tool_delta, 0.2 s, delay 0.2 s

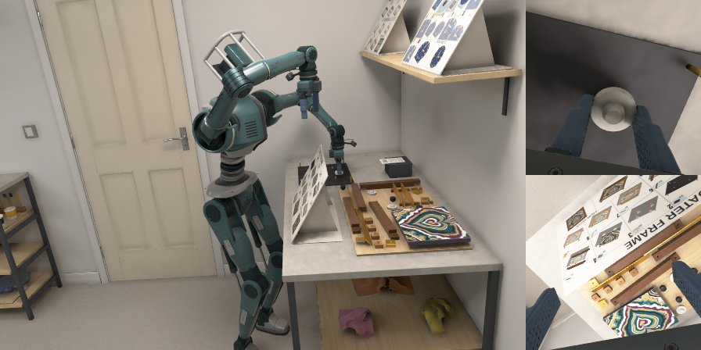R 148 307 1548, 0 100 0, 46 0 89, 110. L 317 720 2018, 0 100 0, -6 0 -100, 39. Base. Camera 770, -3 33 94, 99 11 0

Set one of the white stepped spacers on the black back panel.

R500500500 L490500504499500499492
